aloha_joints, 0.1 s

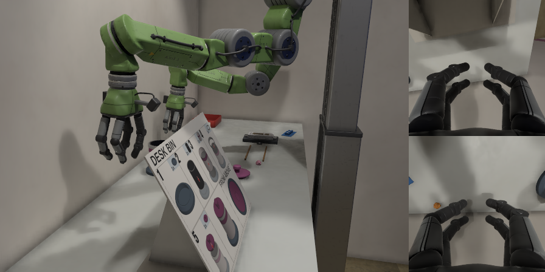R joints -17 8 13 87 136 123 64, 516 -73 98, 14 1 -99, 0 100 1, 33, tips 18 -25 146, 18 25 147, -18 25 147, -18 -25 147. L joints 52 15 63 23 140 123 -16, 416 610 211, 6 -1 -100, 21 98 0, 26, tips 19 21 146, 18 -21 147, -18 -21 147, -18 21 146. Torso joints 839. Base. Camera 61 1347 465, 21 -94 -26, -97 -22 2
[0.912, 0.261, 1.095, 0.402, 2.450, 2.143, -0.282, 0.21, 0.019, 0.021, 0.146, 0.018, -0.021, 0.147, -0.018, -0.021, 0.147, -0.018, 0.021, 0.146, -0.293, 0.136, 0.219, 1.510, 2.367, 2.145, 1.109, 0.26, 0.018, -0.025, 0.146, 0.018, 0.025, 0.147, -0.018, 0.025, 0.147, -0.018, -0.025, 0.147, 0.839, 0.000, 0.000, 0.000]

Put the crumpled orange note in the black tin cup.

[0.912, 0.263, 1.095, 0.402, 2.449, 2.143, -0.282, 0.21, 0.019, 0.020, 0.146, 0.018, -0.022, 0.147, -0.018, -0.021, 0.147, -0.018, 0.022, 0.147, -0.170, 0.122, 0.203, 1.497, 2.419, 2.073, 1.033, 0.26, 0.018, -0.025, 0.146, 0.018, 0.024, 0.147, -0.018, 0.024, 0.147, -0.018, -0.025, 0.147, 0.839, 0.000, 0.000, 0.000]
